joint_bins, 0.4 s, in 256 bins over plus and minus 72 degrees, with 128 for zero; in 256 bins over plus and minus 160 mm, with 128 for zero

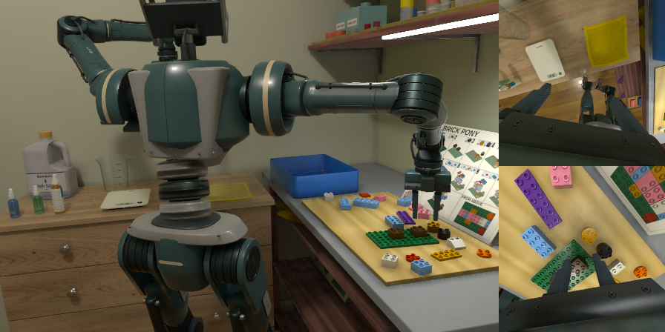R joints 85 111 -110 103 -94 66 -2, 226 -579 71, -1 0 -100, -8 -100 0, 40. L joints -20 134 40 108 132 -88 41, 380 260 401, 0 0 -100, 0 -100 0, 110. Torso joints 448. Base. Camera -897 -471 465, 92 32 -23, 32 -95 -4

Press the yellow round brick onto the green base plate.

133 119 124 115 131 129 175 93 128 128 128 128 128 128 128 255 129 128 128 128
